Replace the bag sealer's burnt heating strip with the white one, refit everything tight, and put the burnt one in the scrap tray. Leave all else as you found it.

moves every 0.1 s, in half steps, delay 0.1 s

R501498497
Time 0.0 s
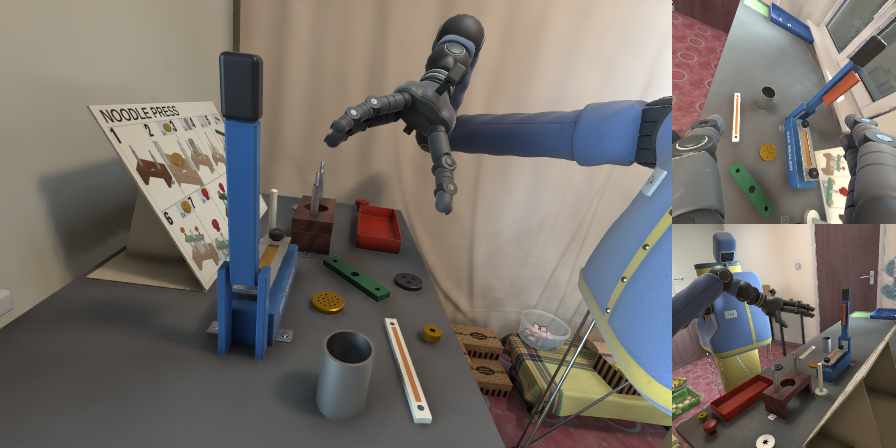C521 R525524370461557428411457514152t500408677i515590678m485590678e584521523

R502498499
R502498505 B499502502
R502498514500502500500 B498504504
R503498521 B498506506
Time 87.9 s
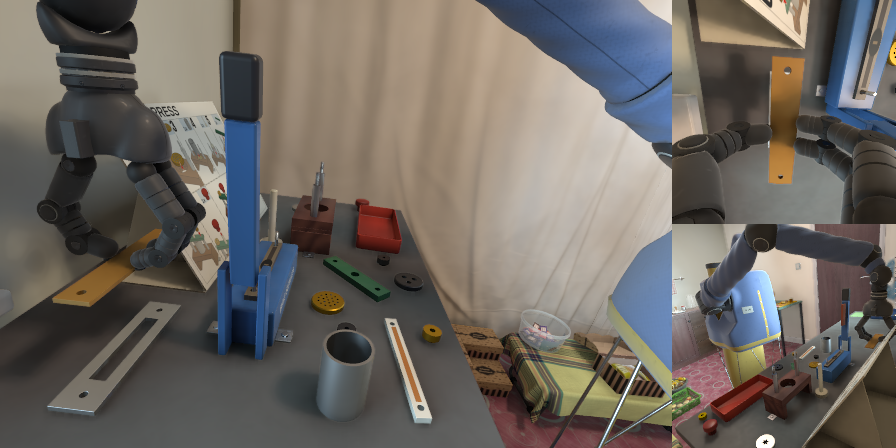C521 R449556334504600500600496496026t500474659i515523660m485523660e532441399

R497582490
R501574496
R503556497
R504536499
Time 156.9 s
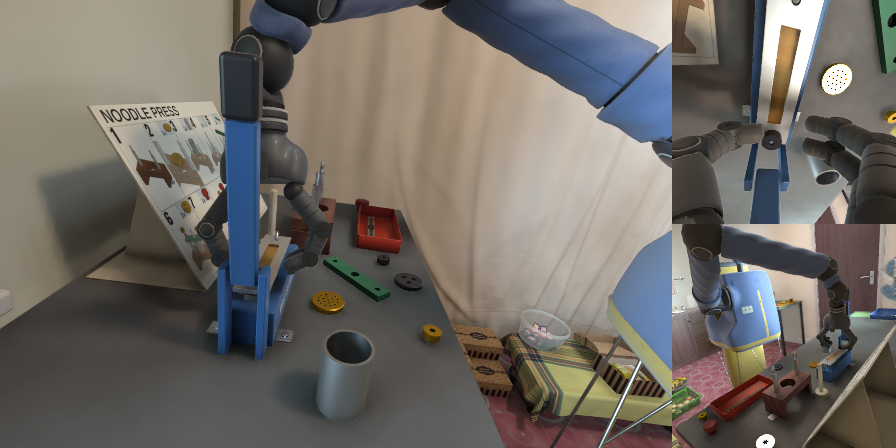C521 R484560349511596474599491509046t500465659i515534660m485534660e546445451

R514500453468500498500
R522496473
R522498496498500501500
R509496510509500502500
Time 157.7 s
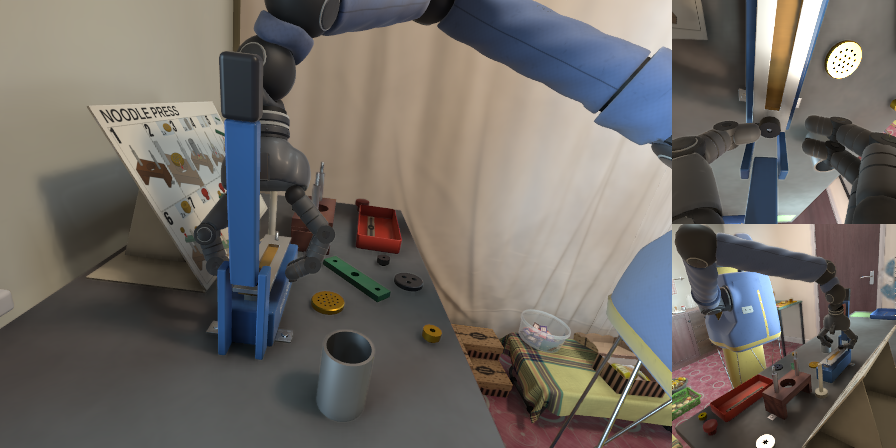C521 R487560347511595469599492509051t500460660i515534660m485534660e547447455

R512498522516500500500t500507498
R519498517515500500500t500507498
R526500511511500501500t500509498
R533500505506500500500t500510497
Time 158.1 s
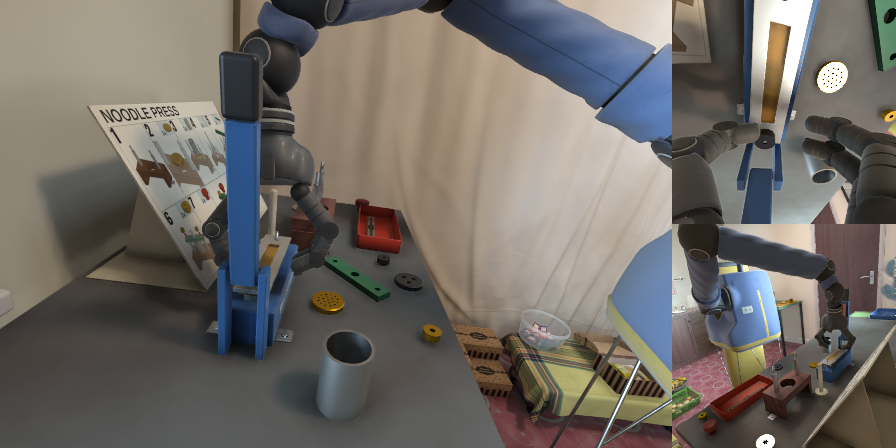C521 R489560352510597479599492508051t500460660i515534660m485534660e548441452

R533500499
R523500502504498499500t500508497e502490493
R510500506506498500500e498490484
R483498505506498500500t500499500e493496481
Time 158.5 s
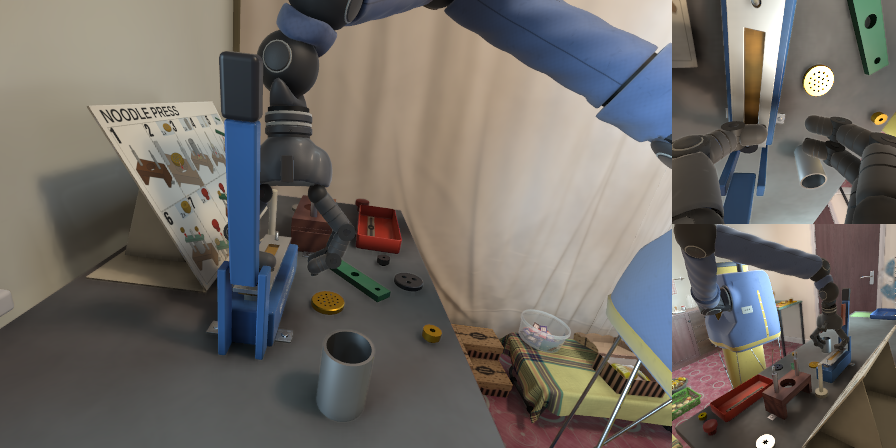C521 R494560354510598482599492508041t500470657i515534660m485534660e549439451

R460498499500500500500t500495502e486506481
R451498480489500499500
R460498461477500498500
R486500450468500498500
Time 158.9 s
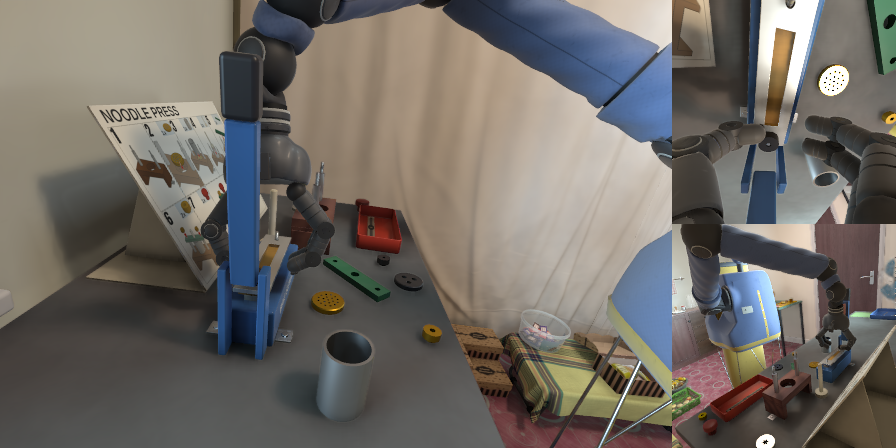C521 R486560351511597478599491508045t500466658i515534660m485534660e547440449

R509498450466500499500t500499500
R521498469
R521498494496500501500
R512496507506500500500
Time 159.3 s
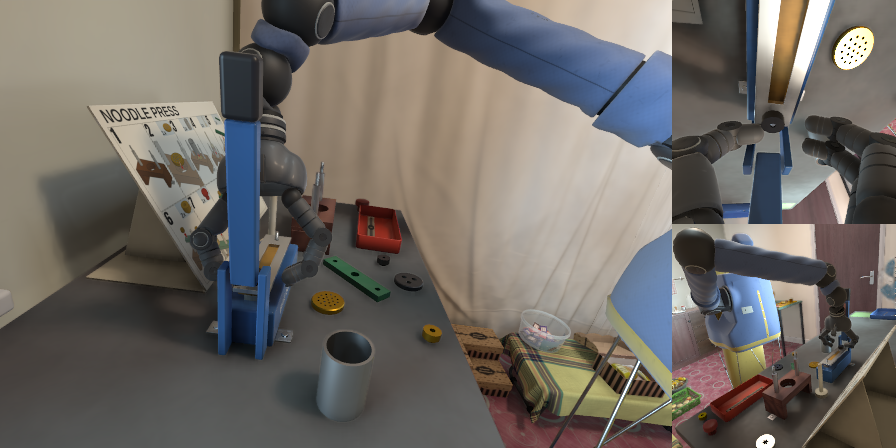C521 R487561343511592462599492510046t500465659i515534660m485534660e547451457

R504498515513500501500
R502498522515500500500
R503498526515502500500t500504499
R507500527515502502500
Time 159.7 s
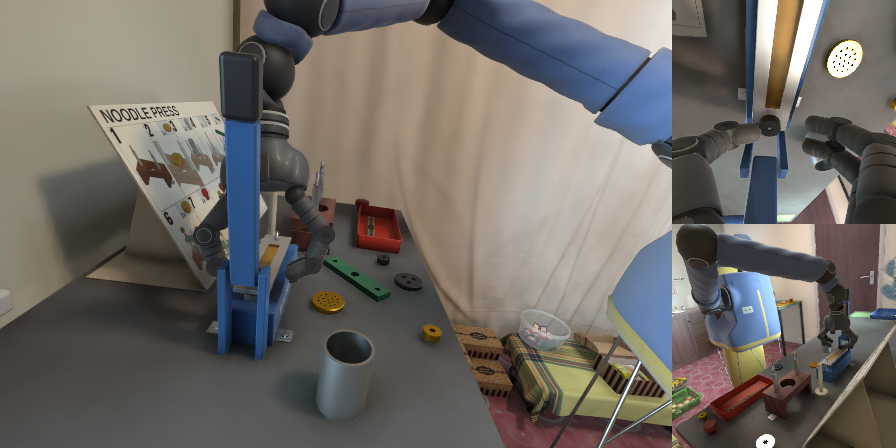C521 R487560347511595470599492510050t500461660i515534660m485534660e547446454

R511500526517502502500t500506498
R518500522515502500500t500507498
R523498516512502499500t500509497
R521500515510500499500
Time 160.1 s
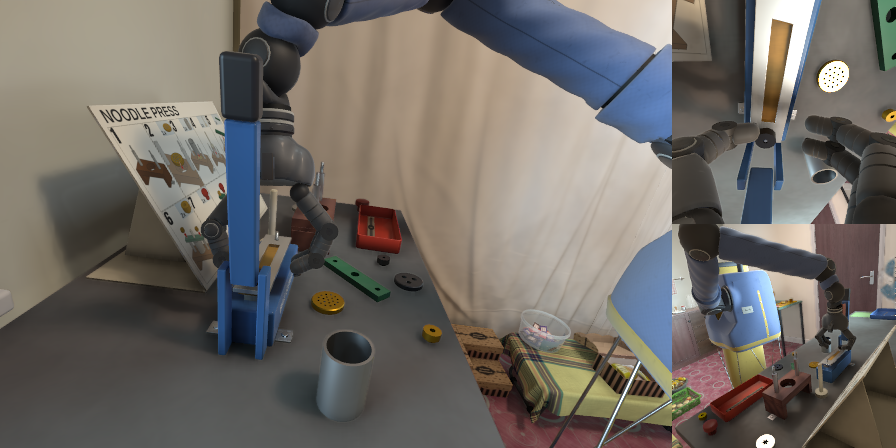C521 R489560352510597479599492508051t500460660i515534660m485534660e548441451

R509498510508500500500t500511496
R488498503t500502500e495490481
R476498496t500497501e490496480
R482498497
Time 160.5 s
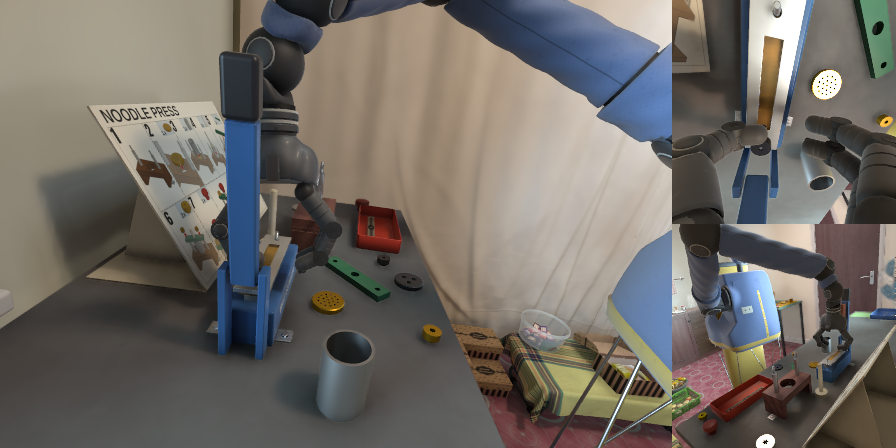C521 R488560354510598483599491508042t500469657i515534660m485534660e548439449

R494500500t500497501
hold
hold
R501480498t500499500
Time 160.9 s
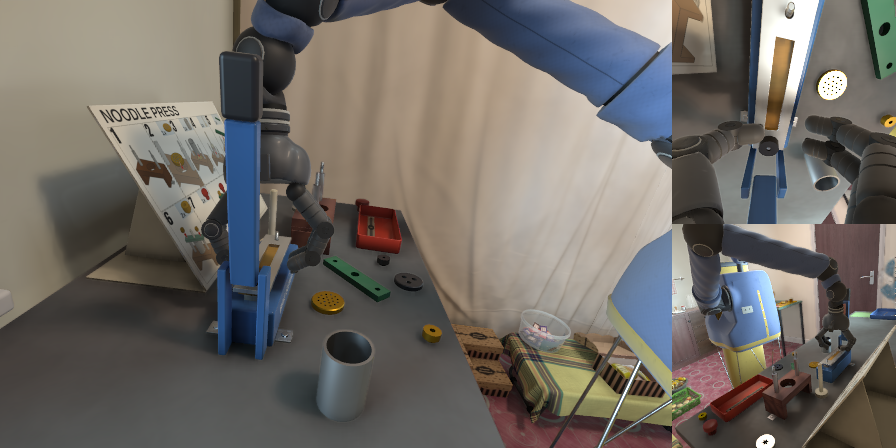C521 R487561354510598483599491508045t500466659i515534660m485534660e547439448

R504464499t500506500i500495500m500496500
R512464507m500495500
R524478520502500501500t500505500i500495500m500495500
R541498543504502501500t500501500i500499500m500499500
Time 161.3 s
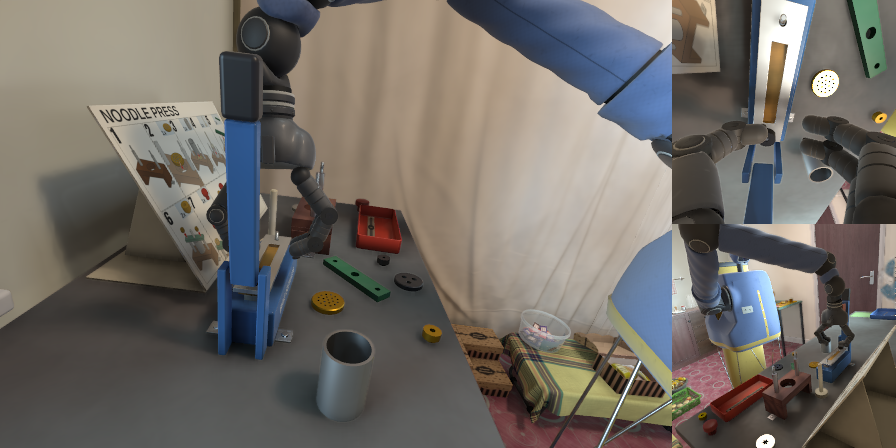C521 R489555356509598483599492507036t500471659i515529660m485529660e550436450

R558514559507504502500t500502499i500498499m500498499
R570522572507504502500t500499500m500499500e542498561
R575522577509504502500t500501499i500497499m500497499
R578524578509504502500t500499500i500500501m500500501
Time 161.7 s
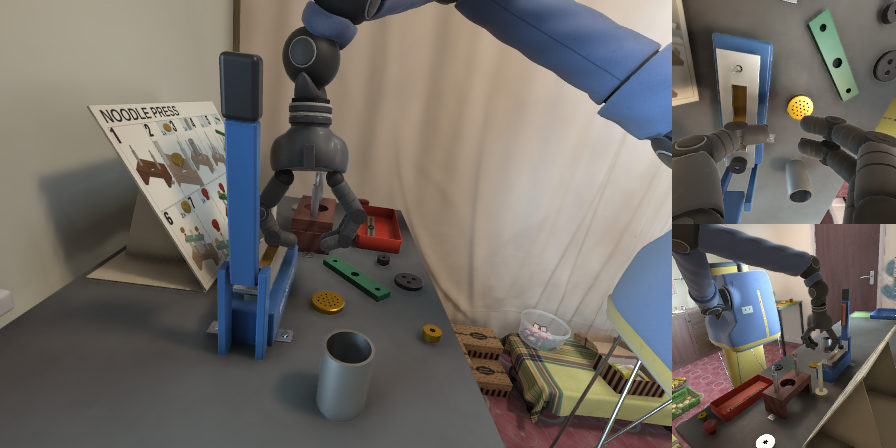C521 R502559371507599488600493504034t500471658i515527660m485528660e559435463

R578526578509504502500t500501500i500499500m500499500
R578524578508504500500t500500501i500501501m500500501e549506559
R578524578508506500500e553502556
R575522577509506502500
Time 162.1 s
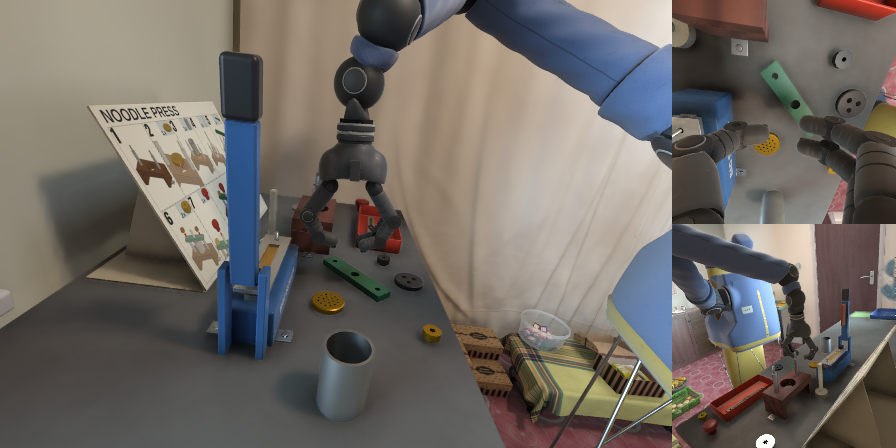C521 R517564386505600492600495501033t500471658i515527660m485527660e568436474

R575524575509504502500
R566520567508502500500
R555516555508502500500e539506537
R540510539506502500500e529502523
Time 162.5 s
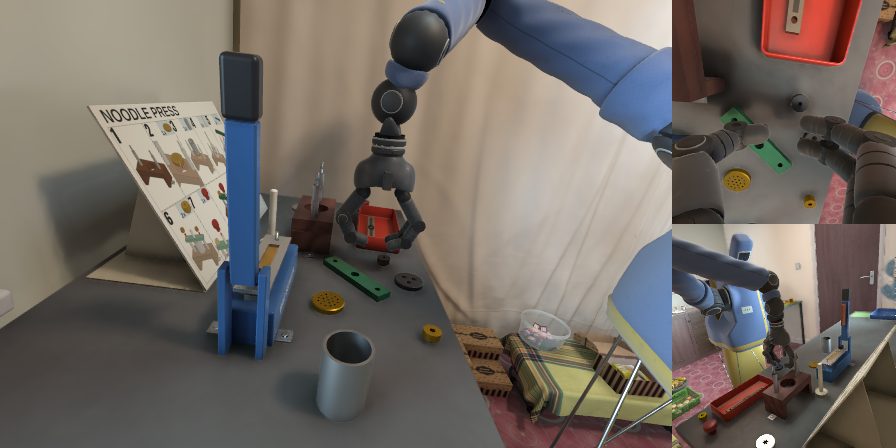C521 R533570403503600498600497497034t500471659i515528661m485527660e582438488

R527506524504502499500
R513502511
R505500503502500499500
hold
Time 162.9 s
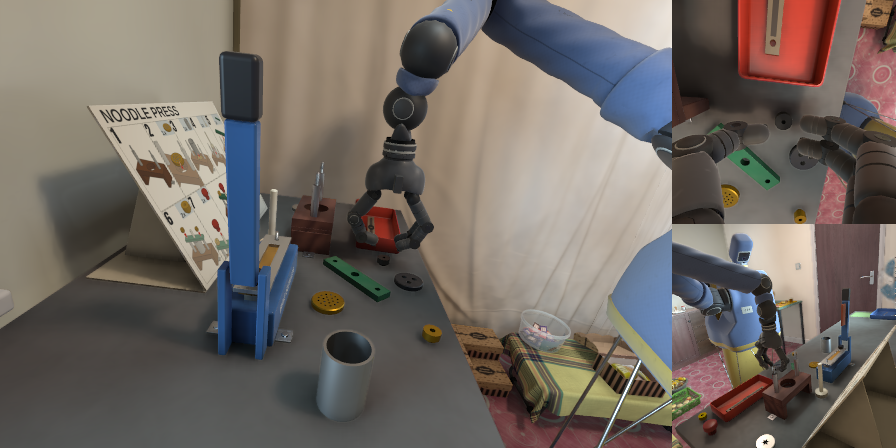C521 R536571407504600499600496496034t500471659i515528661m485527660e585438490

hold
R501506498
R501518498
R501526498
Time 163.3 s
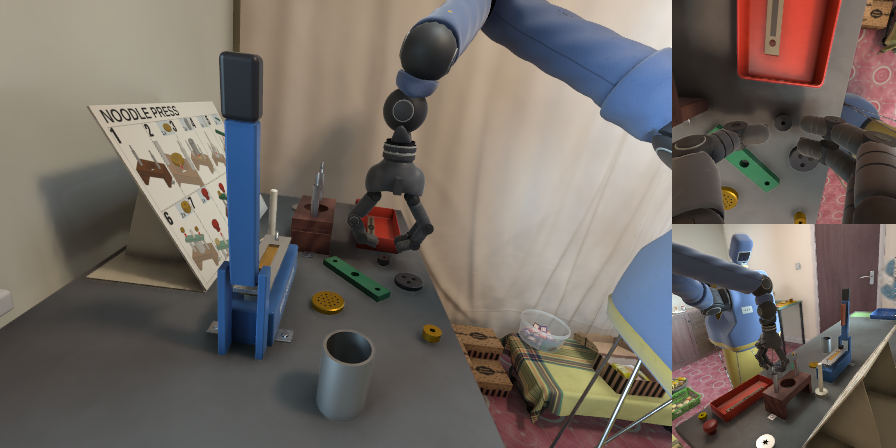C521 R536573407504600500600496496034t500471659i515528661m485527660e583439490

R501526498
R501522498
R501516498
hold
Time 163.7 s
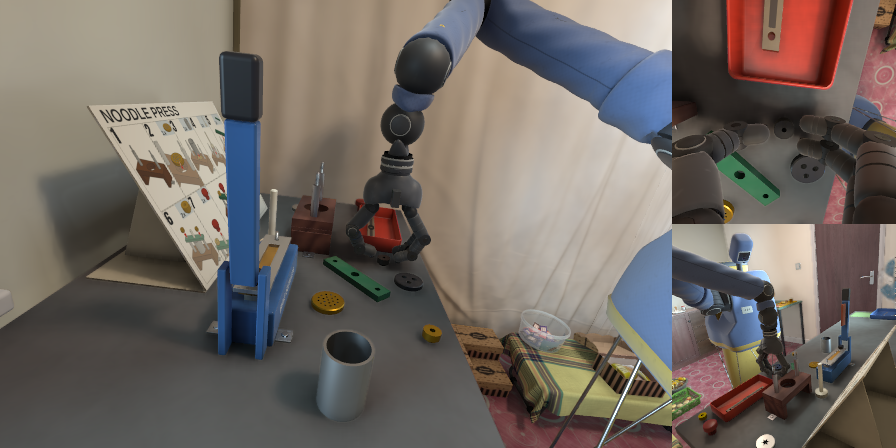C521 R536578407504600500600496496034t500471659i515528661m485527660e581442490

hold
Rt500504500i500495500m500495500
Rt500505500
Ri500494500m500494500
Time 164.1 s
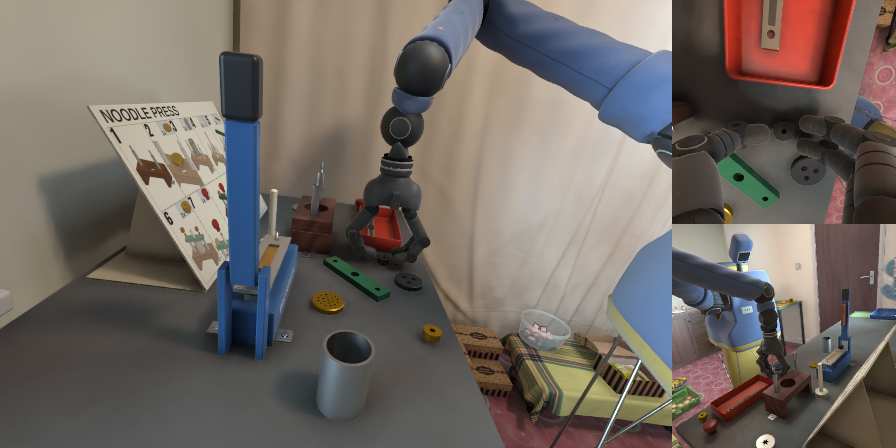C521 R536579406504600500600496496028t500474659i515524661m485524660e581443490

Rt500503500i500494500m500494500
Rt500502500i500494500m500494500
Rt500503500i500494500m500494500
Rt500503500i500494500m500494500
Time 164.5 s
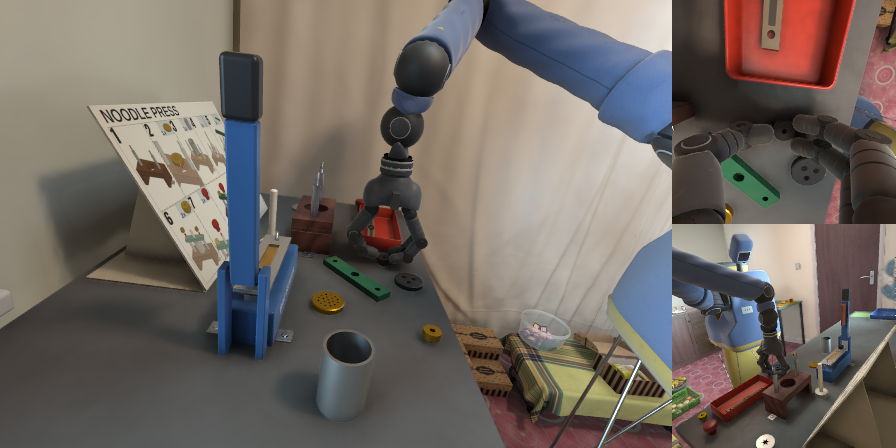C521 R536579407504600500600496496019t500477659i515519661m485518661e581443490

Rt500504500i500494500m500494500
Rt500501500i500498500m500498500
Rt500501498i500499498m500499498
Rt500503497i500497497m500497497
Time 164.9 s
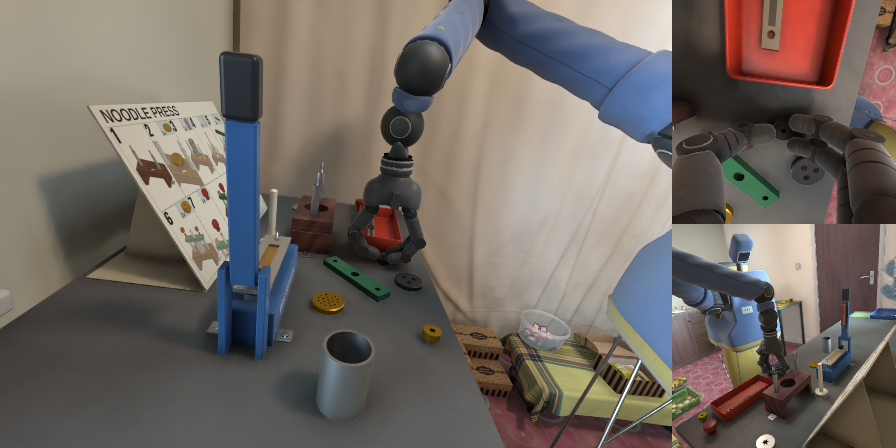C521 R536578407504600500600496496014t500478659i515515661m485515661e581443490

Rt500505497i500496497m500496497
hold
Rt500506498i500495498m500495498
hold
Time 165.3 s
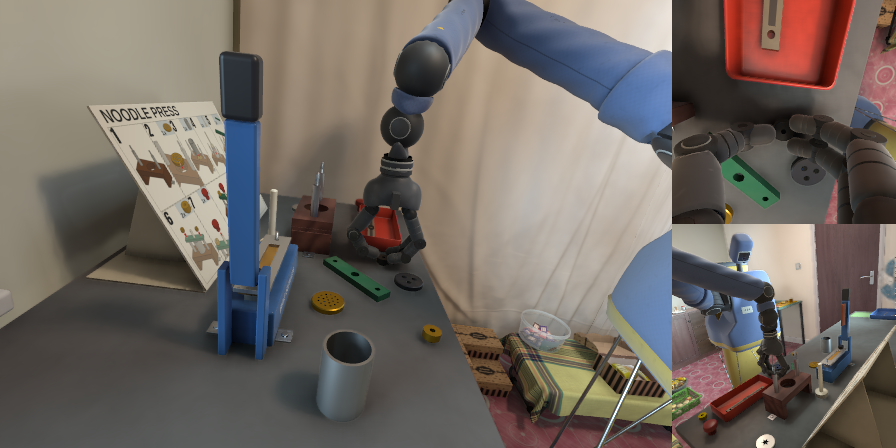C521 R536579407504600500600496496014t500479658i515515660m485515660e581443490

hold
R499482498
R495466495e512480497
R478462487
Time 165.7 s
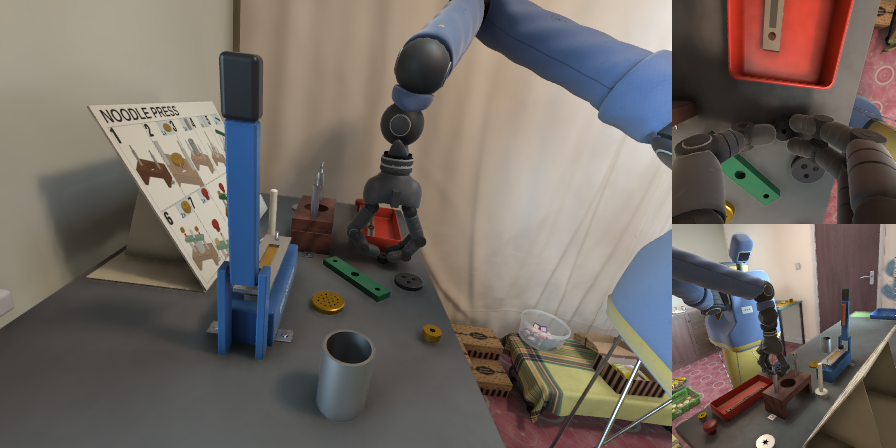C521 R536576407504600500600496496014t500479659i515515661m485515661e581442490

R458464476500498500500
R435464468500496500500
R418462460500494500500e457478450
R412460458500494500500
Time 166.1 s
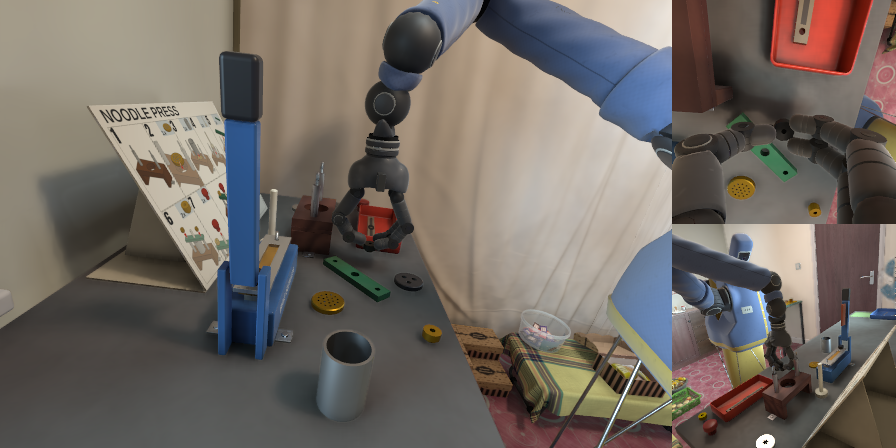C521 R523568401504600500600496499014t500479659i515515661m485515661e576436481

R411458456501494502500
R414460457501494502500
R412460458501494502500e456484438
R412462458501494502500e458484437
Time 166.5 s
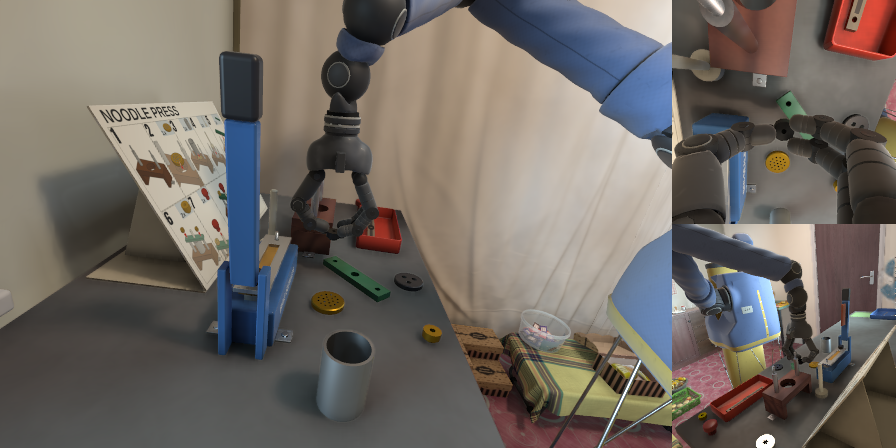C521 R504560392504600500600496504014t500479659i515515661m485515661e566432468

R416462459501494502500e460488438
R428466464e467492447
R440472471501496502500e473494456
R459478480
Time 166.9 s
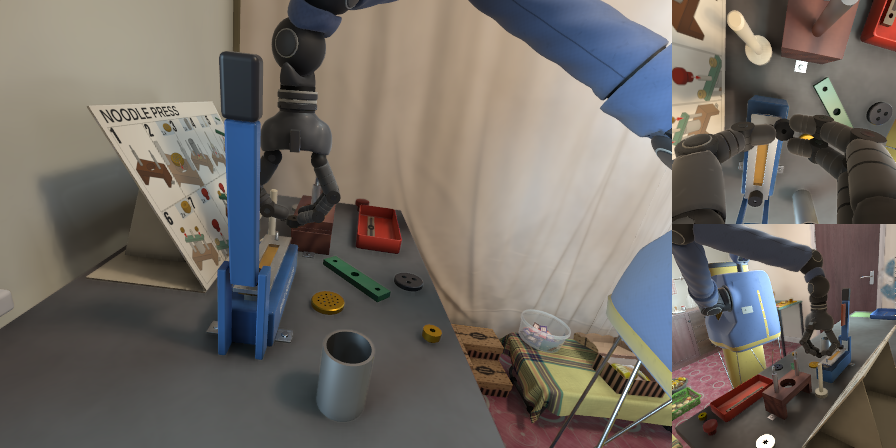C521 R488553385504600500600496507014t500479659i515515661m485515661e559429456

R473486485
R487492491
hold
hold
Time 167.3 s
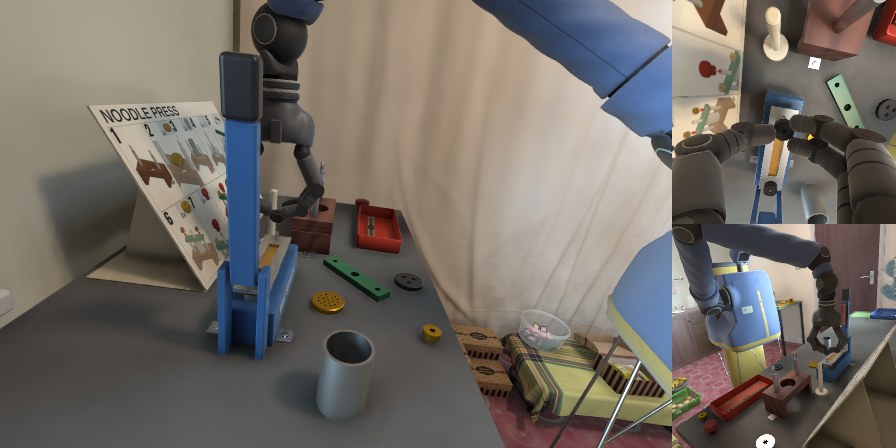C521 R484552383504600500600496508014t500479659i515515661m485515661e557428453

hold
R501506498500498500500
R503516497
R504518499
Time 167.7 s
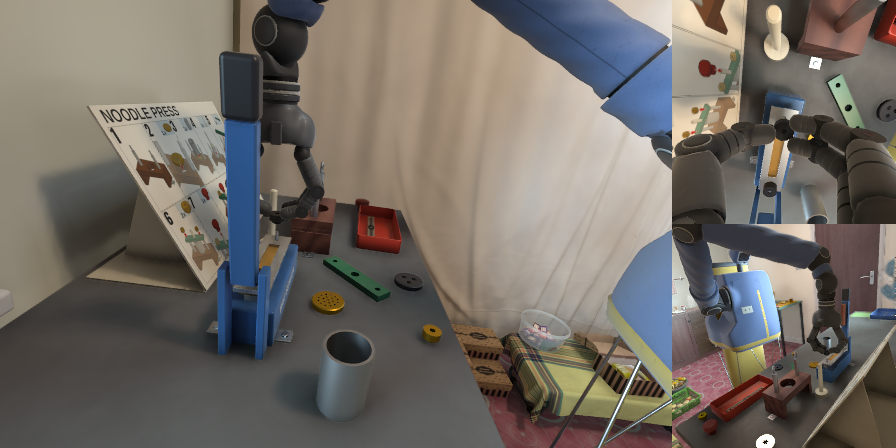C521 R484553383504600500600496509014t500479659i515515661m485515661e556429453

R502512499500502500500
R501508498500508500500
R503506497500514500500
R501504498500516500500
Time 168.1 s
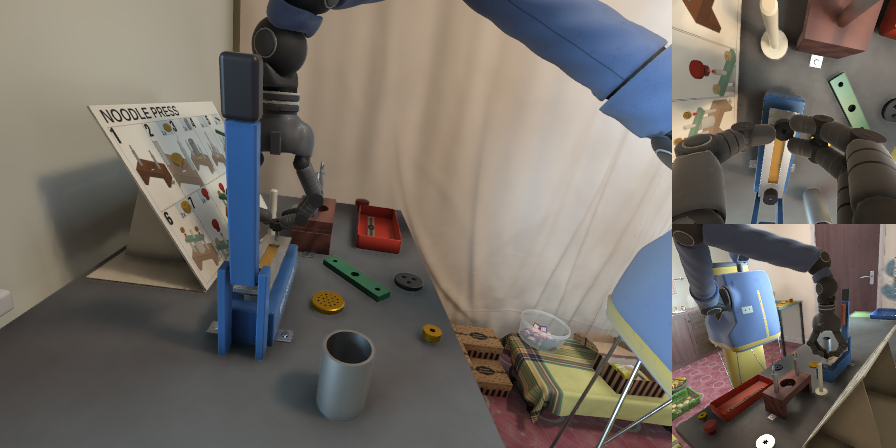C521 R484556383504600500600496503014t500479659i515515661m485515661e556431454

R500502500500516500500
R499500498500516500500
R501500498501516502500
R501500498501516502500
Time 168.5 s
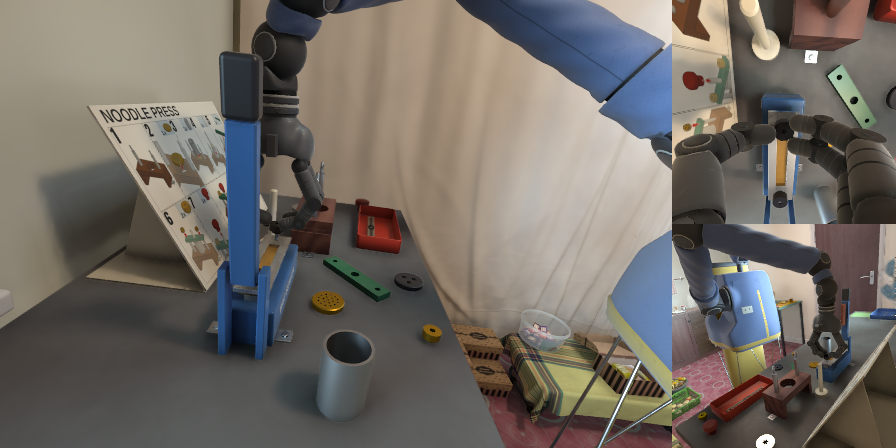C521 R484557383503600499600497491014t500479659i515515661m485515661e555433455

R501500498500516500500
R501500498
hold
hold
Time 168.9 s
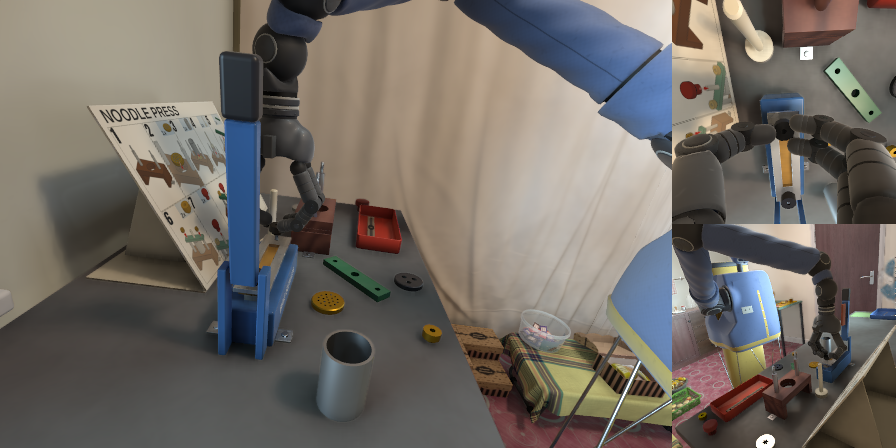C521 R484557383503600499599496484014t500479659i515515661m485515661e555434456

hold
R501502498t500504499i500494497m500494497
R501504498
R502506499
R502504499t500504498i500496498m500496498e497502497
Rt500502499i500499499m500499499
